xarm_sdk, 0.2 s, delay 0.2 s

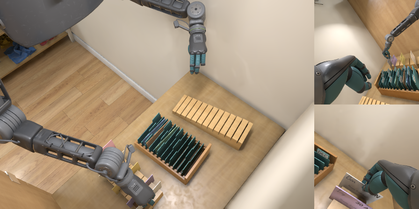R 506 -167 144, 7 1 -100, 100 4 7, 0, tips 15 41 124, 23 53 126, 7 53 125, -10 40 63. L 331 287 292, 35 -37 -86, -60 62 -51, 8, tips 15 -35 124, 24 -58 125, 6 -58 125, -10 -40 66. Base. Camera 693 -222 1063, -40 33 -86, 71 70 -7
right.set_servo_cartesian([505.5, -167.4, 143.8, 176.3, -0.1, 92.5])
right.set_gripper_position(0)
right.move_thumb(15.1, 40.7, 124.1)
right.move_index(23.4, 53.4, 125.5)
right.move_middle(6.8, 53.3, 125.5)
right.move_ring(-10.0, 40.1, 62.8)
left.set_servo_cartesian([331.1, 287.3, 292.3, -149.4, -0.6, -136.0])
left.set_gripper_position(72)
left.move_thumb(14.8, -35.3, 124.1)
left.move_index(23.9, -58.3, 125.0)
left.move_middle(6.4, -58.5, 125.0)
left.move_ring(-9.8, -39.9, 65.7)
base.move(0.0, 0.0, 0.0)

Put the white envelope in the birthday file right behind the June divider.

right.set_servo_cartesian([500.5, -155.0, 210.4, 176.2, -0.5, 92.5])
right.move_thumb(16.0, 51.4, 120.2)
right.move_index(22.8, 49.3, 123.8)
right.move_middle(6.1, 47.6, 123.1)
right.move_ring(-10.0, 40.6, 58.5)
left.set_servo_cartesian([331.2, 287.2, 292.6, -149.4, -0.6, -136.0])
left.move_thumb(14.8, -35.1, 124.1)
left.move_index(23.8, -58.0, 124.9)
left.move_middle(6.4, -58.0, 124.9)
left.move_ring(-9.8, -39.9, 65.8)
base.move(-0.2, 0.0, 0.0)
